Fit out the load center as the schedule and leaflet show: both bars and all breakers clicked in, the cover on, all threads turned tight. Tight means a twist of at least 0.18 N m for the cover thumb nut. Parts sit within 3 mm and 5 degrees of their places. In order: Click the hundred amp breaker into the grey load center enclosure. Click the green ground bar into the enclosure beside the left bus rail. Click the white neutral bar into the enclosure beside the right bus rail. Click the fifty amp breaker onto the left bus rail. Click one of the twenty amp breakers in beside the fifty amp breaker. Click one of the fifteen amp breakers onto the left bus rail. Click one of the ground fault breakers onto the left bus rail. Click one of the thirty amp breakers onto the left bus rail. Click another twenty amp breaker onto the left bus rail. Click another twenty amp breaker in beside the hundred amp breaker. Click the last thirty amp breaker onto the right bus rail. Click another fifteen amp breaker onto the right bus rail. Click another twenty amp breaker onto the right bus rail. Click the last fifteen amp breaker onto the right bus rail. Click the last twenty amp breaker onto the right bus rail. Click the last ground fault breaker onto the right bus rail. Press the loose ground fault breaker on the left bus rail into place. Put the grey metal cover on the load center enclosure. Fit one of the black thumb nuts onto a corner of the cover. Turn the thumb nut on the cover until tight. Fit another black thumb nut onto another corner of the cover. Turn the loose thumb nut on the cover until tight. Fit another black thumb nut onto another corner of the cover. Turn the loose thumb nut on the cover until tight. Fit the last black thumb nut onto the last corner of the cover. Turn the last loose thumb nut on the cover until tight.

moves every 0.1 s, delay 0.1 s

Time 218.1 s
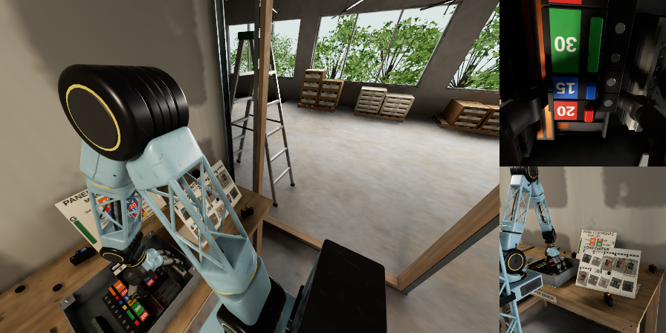C533 R407684326503600504553495585069t500453676i530594676m500545677r470595676e460514313

hold
R499496500
hold
Rt500499500i500507497m500487498r500508496
Rt500491500i500515492m500509500r500515492
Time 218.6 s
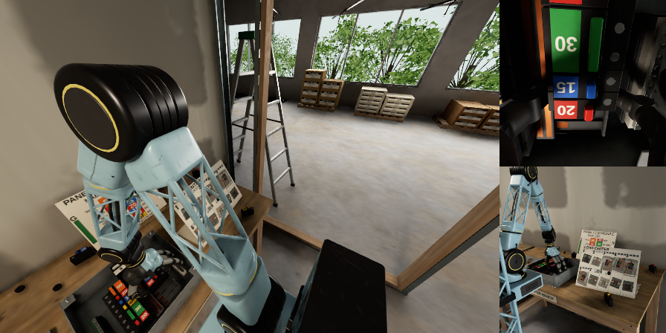C533 R407684326504600505552494585069t500452676i530594676m500545678r470595676e460513312

Rt500489499i500515492m500512500r500515491
Rt500488498i500515491m500514499r500515491
Ri500513491m500505500r500514490
Ri500511492m500496500r500512491
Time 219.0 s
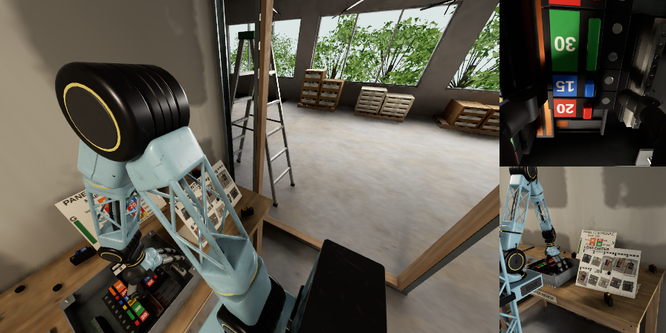C533 R407683327503600505552494585084t500447676i530610668m500555678r470611667e461513312

R499500498t500491499i500509493m500493500r500508493
Rt500491499m500494500r500505496
Rt500490499i500504497
Rm500498500
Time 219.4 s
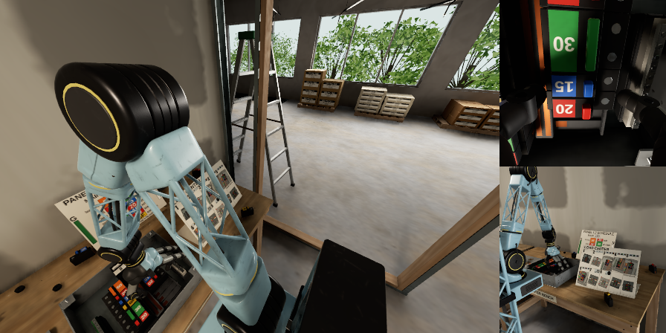C533 R407683327504600505552494585082t500445675i530622659m500551677r470623658e461513312

Rt500490498
Rt500490498
Rr500501499
Rt500490499
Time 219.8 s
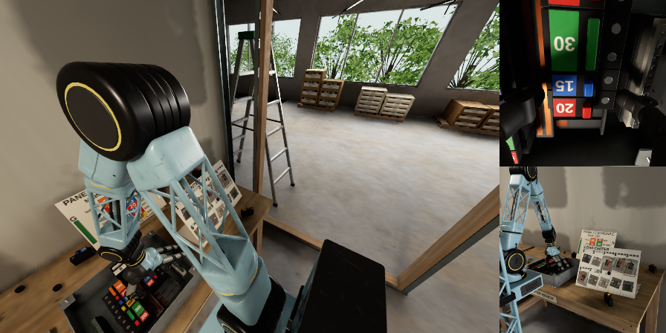C533 R407683327503600505552494585082t500443674i530624657m500549677r470624657e461513312

Rt500490499r500500499
R499498498r500499500
R499494498t500490498
R499488498t500490498
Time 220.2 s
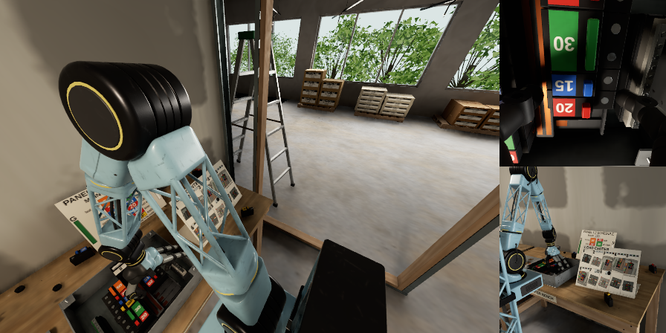C533 R407683327503600504552495585084t500442673i530624657m500549677r470624657e462513312

R500483499
R500478499t500493498r500500501
R499475498t500494498
R498476497t500494498r500500501
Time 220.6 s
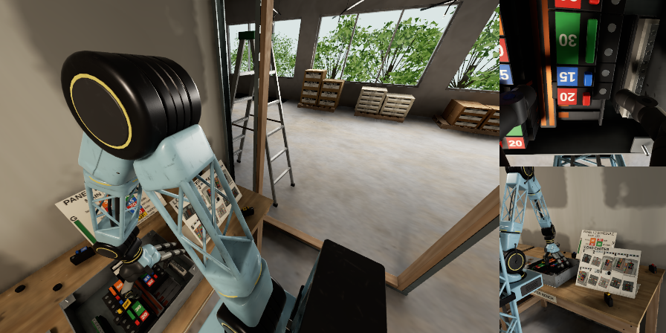C533 R407676326503600505552494585092t500433672i530624657m500549677r470624657e468510309

R498478498m500500501
R499486499m500501501r500501499
Rr500503497
Rt500499500m500501500
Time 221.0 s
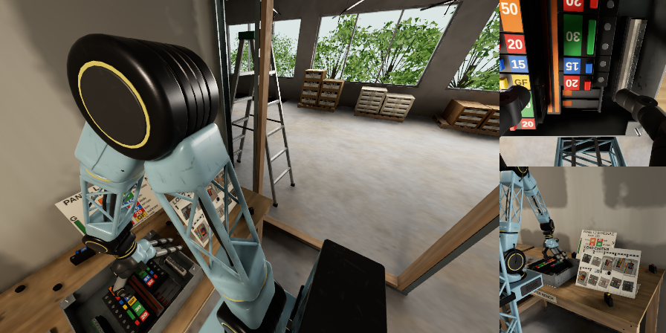C533 R406667326503600505552494585098t500428670i530624657m500550678r470623659e474508305

hold
hold
hold
R484500504500491501500t500514506i500501499m500497500r500501499
R467500508500481501500t500518506m500493500
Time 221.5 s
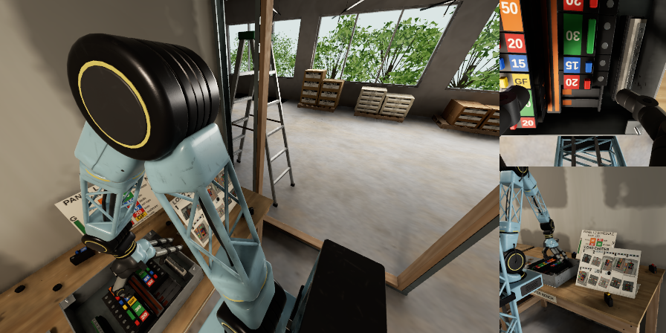C533 R406667325503600505552494585099t500428670i530624657m500550678r470624658e474508305

R454501512500468502500t500519505m500490500e477510522
R452502512500459503500t500514502m500489500e478511527
R455501512500455503500t500509501m500488500e482512528
R458500511499455503500t500507501m500488500e484512529
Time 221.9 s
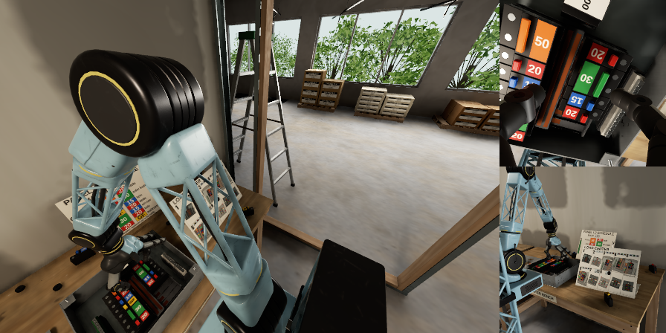C533 R391668330499600506514495599073t500445675i530625656m500542678r470623659e466511313

R460501510498455503500t500508500m500495500e487513532
R464500510498456503500t500510500m500495500e489514535
R465501509498457503500t500512500
R465501509497457503500t500512500
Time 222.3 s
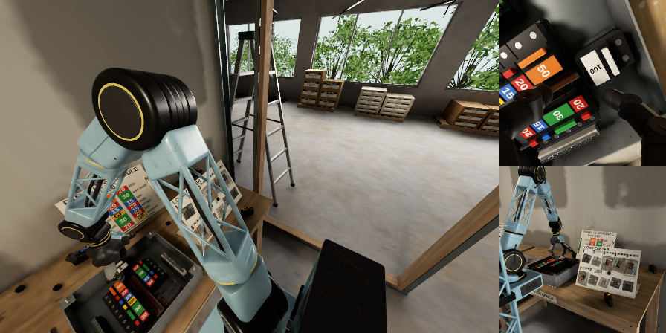C533 R374668334494600501452496588054t500454676i530625656m500532678r470623659e460517326

R465501509497456502500t500501500m500497500
R465501510497454502500t500507498i500496503m500487496r500500499
R465501509497453501500t500502500i500500501m500501500r500502498e484534549
R464501510496452500500t500505500m500503500
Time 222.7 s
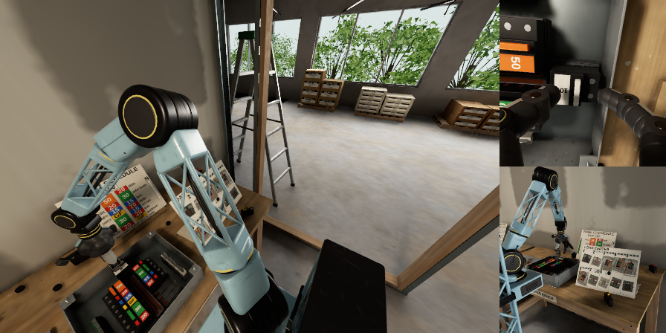C533 R359668337493600493409497542041t500462676i530624657m500527678r470622660e454527342

R463501510496452500500t500504501m500507502
R463501509497452500500r500505496
R464501507498453499500t500502500r500505496
R464501508498453498500r500503497e465547520
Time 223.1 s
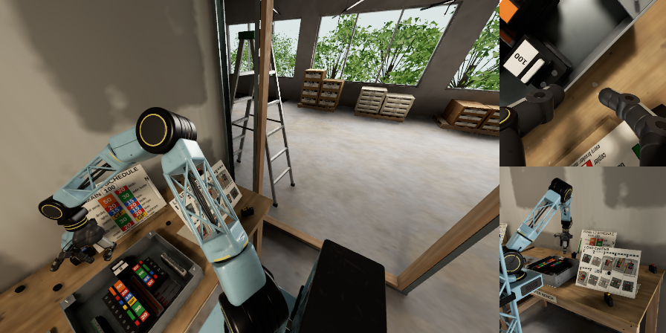C533 R345668341501599486403497475039t500467676i530624657m500529678r470622660e445544360

R464501508498454498500e463547513
R464501508499454498500r500501499e461544504
R464501507499455498500r500503497
R463502506500456498500
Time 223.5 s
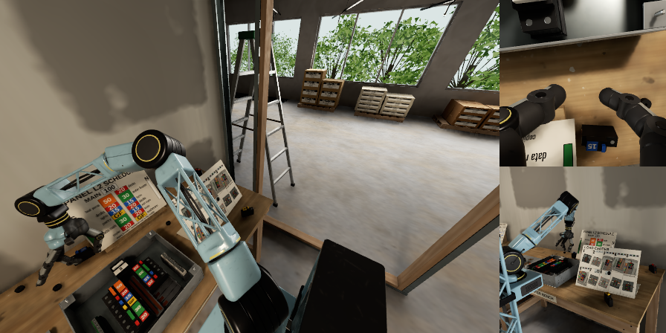C533 R330668344513598487439498420038t500468676i530624657m500530678r470622659e430563366

R463502507501457498500
R463502506502457498500
R463503507502458498500
R462506508502459498500e465532473
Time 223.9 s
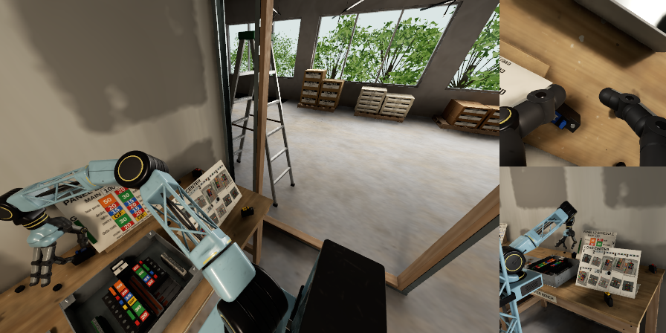C533 R316669348521598497497498400038t500468676i530624657m500530678r470623659e414578360

R462510509503459499500e467535476
R462516510503459499500e471535476
R470522510503465499500e479528481
R483526508503474500500
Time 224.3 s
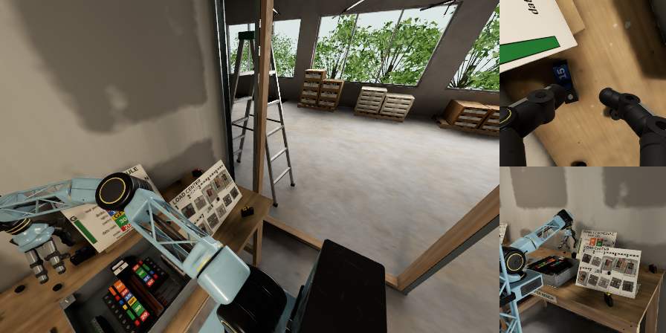C533 R301673353522597511553498415038t500468676i530624657m500530678r470622659e401592350

R494522505503485501500
hold
R500502500
R500499500500500501500
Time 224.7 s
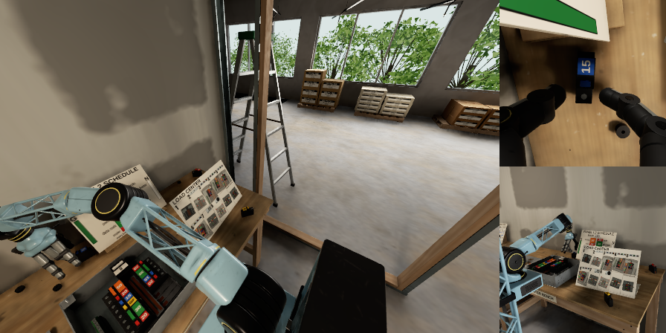C533 R296682355519596519572499431038t500468676i530624657m500530678r470622659e398598348

hold
hold
R502507500
R505517503
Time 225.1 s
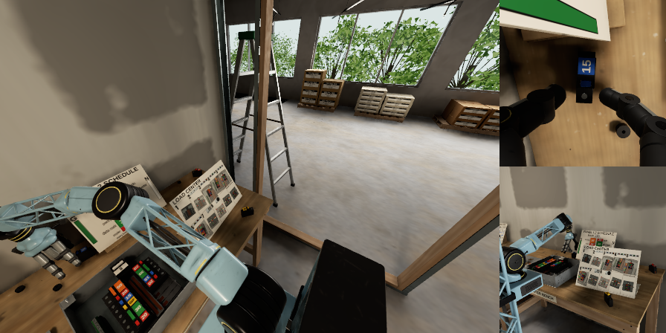C533 R296682355518597519572500431038t500468676i530624657m500530678r470622659e398597349

R508525505
R507526505
R505522503
R503516503
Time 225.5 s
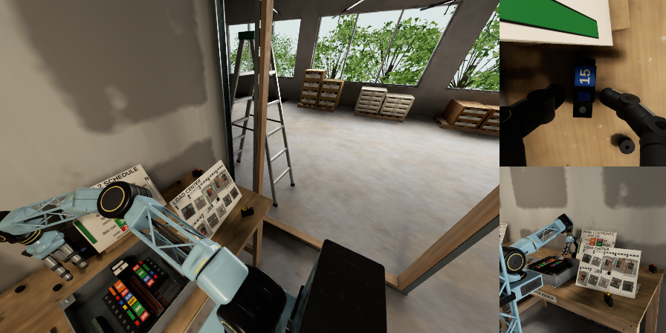C533 R299690357518597519572500431038t500468676i530624657m500530678r470622659e399599352

R502509502
R502504501
hold
hold
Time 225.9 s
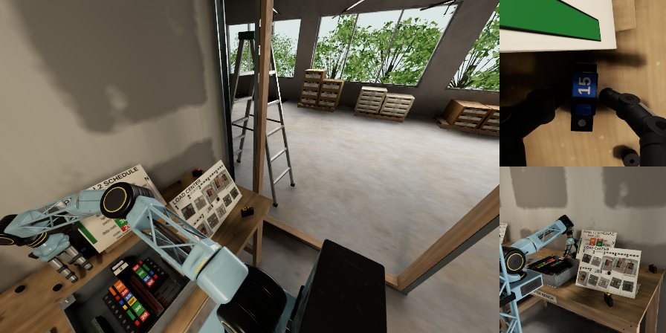C533 R300695357518597519572500431038t500468676i530624657m500530678r470622659e399601353

Rm500499500r500502498
Rt500504500m500496500
Rt500507500m500492500
Rt500510500m500490500
Rt500512500m500489500
